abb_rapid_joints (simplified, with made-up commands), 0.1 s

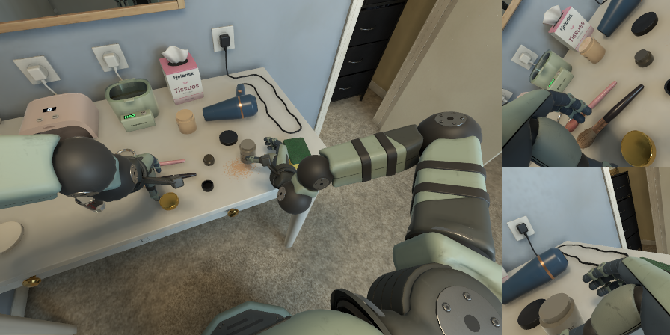R joints 97 55 63 135 43 84 47, 512 -200 68, 81 46 -37, 49 -87 -1, 70, tips 13 -2 105, 18 80 106, 4 80 105, -11 81 102. L joints 135 18 55 122 55 13 4, 480 72 95, 5 -1 -100, -100 9 -5, 63, tips 12 -2 104, 20 -77 105, 5 -77 105, -9 -34 55. Torso joints 576. Camera 124 -27 541, 57 -22 -79, -36 -93 0
T_ROB_R: MoveAbsJ [96.6,54.6,63.5,135.2,43.1,84.3,47.3], v10, fine, tool0;
T_ROB_R: g_MoveTo 70.0;
T_ROB_R: Set_thumb [12.6,-2.5,104.6];
T_ROB_R: Set_index [18.1,80.1,105.7];
T_ROB_R: Set_middle [3.6,80.2,105.3];
T_ROB_R: Set_ring [-10.8,80.6,102.3];
T_ROB_L: MoveAbsJ [135.4,18.3,54.7,122.4,54.9,12.9,4.4], v10, fine, tool0;
T_ROB_L: g_MoveTo 62.8;
T_ROB_L: Set_thumb [12.3,-1.6,104.3];
T_ROB_L: Set_index [20.4,-76.9,105.4];
T_ROB_L: Set_middle [5.0,-77.1,105.3];
T_ROB_L: Set_ring [-8.6,-34.1,55.3];
Set_torso [575.7];

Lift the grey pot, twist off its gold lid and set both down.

T_ROB_R: MoveAbsJ [86.6,64.1,77.5,139.5,25.9,82.7,20.3], v600, fine, tool0;
T_ROB_R: Set_thumb [12.7,-2.4,104.7];
T_ROB_R: Set_index [18.0,80.3,105.6];
T_ROB_R: Set_middle [3.7,80.4,105.3];
T_ROB_R: Set_ring [-10.7,80.8,102.3];
T_ROB_L: MoveAbsJ [140.3,22.8,55.4,128.1,57.0,17.7,5.4], v300, fine, tool0;
T_ROB_L: g_MoveTo 63.1;
T_ROB_L: Set_thumb [12.2,-1.7,104.3];
T_ROB_L: Set_index [20.4,-77.1,105.4];
T_ROB_L: Set_middle [5.0,-77.3,105.3];
T_ROB_L: Set_ring [-8.7,-34.1,55.4];
